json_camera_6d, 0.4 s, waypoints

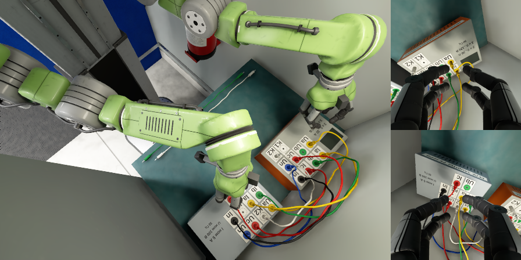R 104 155 483, 21 58 79, 47 -77 44, 23, tips 18 -19 147, 18 19 147, -18 19 147, -18 -19 147. L 359 -36 529, 35 49 80, 92 -34 -20, 22, tips 18 19 147, 18 -19 147, -18 -19 147, -18 19 146. Base. Camera 746, -6 -30 -95
{"right": {"position": [0.104, 0.155, 0.483], "rotation": [-0.859, -0.276, 0.432, 0.468, -0.767, 0.440], "gripper": 0.023, "thumb": [0.018, -0.019, 0.147], "index": [0.018, 0.019, 0.147], "middle": [-0.018, 0.019, 0.147], "ring": [-0.018, -0.019, 0.147]}, "left": {"position": [0.359, -0.036, 0.529], "rotation": [-0.172, -0.804, 0.569, 0.920, -0.338, -0.199], "gripper": 0.022, "thumb": [0.018, 0.019, 0.147], "index": [0.018, -0.019, 0.147], "middle": [-0.018, -0.019, 0.147], "ring": [-0.018, 0.019, 0.146]}, "base": [0.000, 0.000, 0.000]}

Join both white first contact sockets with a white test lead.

{"right": {"position": [0.028, 0.125, 0.506], "rotation": [-0.996, -0.026, 0.090, 0.075, -0.798, 0.597], "gripper": 0.027, "thumb": [0.018, -0.021, 0.147], "index": [0.018, 0.021, 0.147], "middle": [-0.018, 0.021, 0.147], "ring": [-0.018, -0.021, 0.147]}, "left": {"position": [0.296, -0.113, 0.564], "rotation": [0.107, -0.933, 0.344, 0.915, -0.043, -0.402], "gripper": 0.027, "thumb": [0.018, 0.021, 0.147], "index": [0.018, -0.021, 0.147], "middle": [-0.018, -0.021, 0.147], "ring": [-0.018, 0.021, 0.146]}, "base": [0.000, 0.000, 0.000]}
